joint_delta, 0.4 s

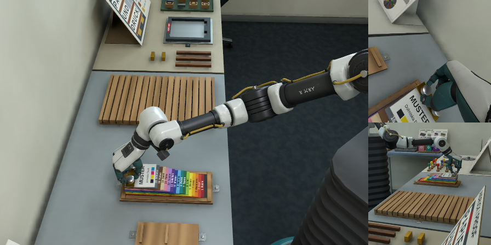R joints 16 42 70 43 -54 -4, 489 -560 887, 0 0 -100, 98 -17 0, 13, tips 17 27 125, 15 65 126, 7 45 70, -10 41 62, -22 41 56. Torso joints 438. Base. Camera 747 58 1853, -41 -54 -74, -79 61 0

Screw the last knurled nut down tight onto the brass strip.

R500500500499500501497t484503500i514497499m500500500r500500500l501500500 B500500500
